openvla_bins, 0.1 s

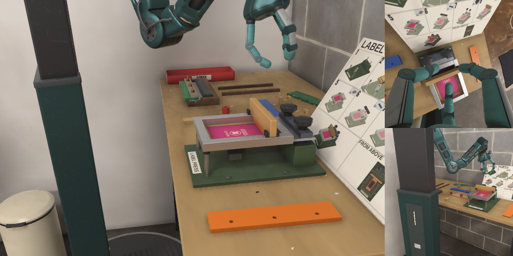R 195 -158 761, 33 94 11, -64 31 -71, 47, tips 0 -31 152, 27 16 152, -28 16 153. Base. Camera 412, -4 -92 -39

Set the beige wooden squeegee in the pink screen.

done
